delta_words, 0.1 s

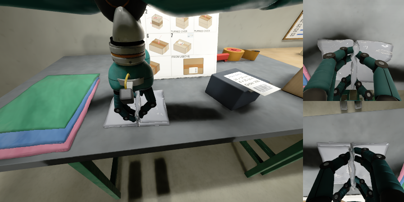R -42 216 198, -1 100 0, -99 -1 -11, 0, tips 0 -11 144, 12 7 145, -12 6 146. L -49 215 300, -1 100 0, 100 1 8, 0, tips 0 12 144, 12 -3 144, -12 -6 145. Base. Head -7 40. Camera 234, 0 65 76, 100 0 0

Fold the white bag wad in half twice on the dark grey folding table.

R up 14 cw 1 tipright 1 close 1t500524487i500483492m500482491 L up 14 away 1 tipaway 0t500477487i500515492m500516492 B500500500 E501500
